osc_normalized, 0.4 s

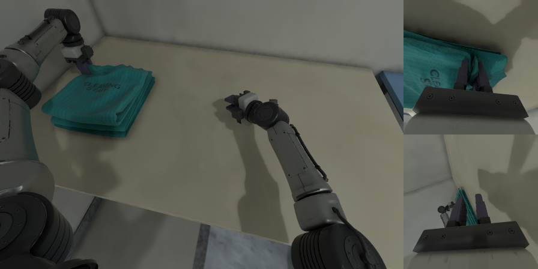R 590 334 65, 12 91 -40, -5 -40 -91, 21. L 283 846 69, -7 -7 -100, 76 65 -10, 15. Base. Head 49 54. Camera 208 55 519, 38 44 -81, 75 -66 0

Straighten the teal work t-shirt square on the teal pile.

[0.000, 0.000, 0.000, 0.000, 0.000, 0.000, 0.55, 0.000, 0.000, 0.000, 0.000, 0.000, 0.000, 0.36, 0.000, 0.000, 0.000, 0.000, 0.000]
